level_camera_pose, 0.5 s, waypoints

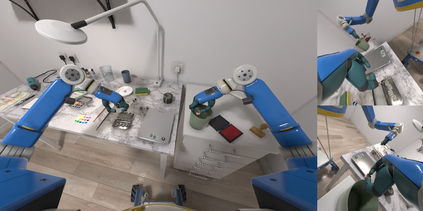R 184 379 333, -9 100 0, -100 -9 0, 4, tips 18 33 107, 18 59 109, 7 45 63. L -189 381 337, 9 100 0, -100 9 0, 13, tips 17 -27 107, 17 -67 108, 6 -44 74. Base. Head 0 45. Camera 518, 0 71 71, 100 0 0
R546595333491600500400491500004t500500500i500500500m500500500 L453595334509600500400509500013t500500500i500500500m500500500 B500500500 E500500

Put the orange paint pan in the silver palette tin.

R546595333491600500400491500000t500506497i501493497 B505611480 E501500
